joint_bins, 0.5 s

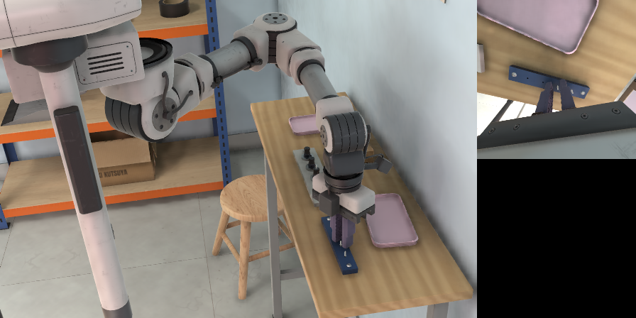R joints -34 93 96 132 93 83 62, 543 -188 829, 1 0 -100, 33 -94 1, 15. Torso joints 601. Base. Camera 120 -1015 1579, 23 82 -52, 95 -31 -7

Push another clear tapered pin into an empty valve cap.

128 128 128 128 128 128 128 20 128 128 128 128
